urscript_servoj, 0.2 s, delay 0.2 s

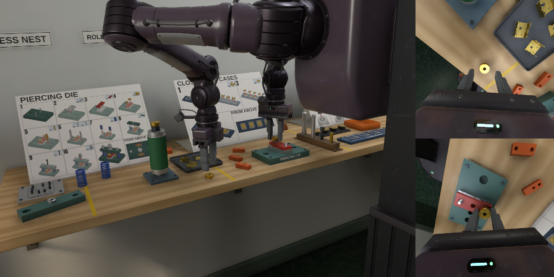R joints 95 23 -110 98 -71 2 45, 458 -70 65, 0 0 -100, 88 48 0, 27. L joints 101 55 -122 120 -67 -6 12, 386 231 48, 0 0 -100, 64 -76 1, 48. Torso joints 779. Base. Camera -466 633 399, 87 -41 -28, -44 -90 -5
servoj([1.6645, 0.4002, -1.9184, 1.7058, -1.2469, 0.0381, 0.7936]) # right
rq_move(193) # right
servoj([1.7699, 0.9621, -2.1308, 2.0921, -1.1633, -0.0975, 0.2085]) # left
rq_move(143) # left
set_torso([0.779])
set_base([0.000, 0.000, 0.0000])

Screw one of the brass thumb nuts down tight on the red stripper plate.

servoj([1.6721, 0.3893, -1.9374, 1.6988, -1.2336, 0.0465, 1.7437]) # right
rq_move(255) # right
servoj([1.7636, 0.9588, -2.1334, 2.0870, -1.1574, -0.1020, 0.2061]) # left
set_torso([0.782])
set_base([0.000, 0.000, 0.0001])
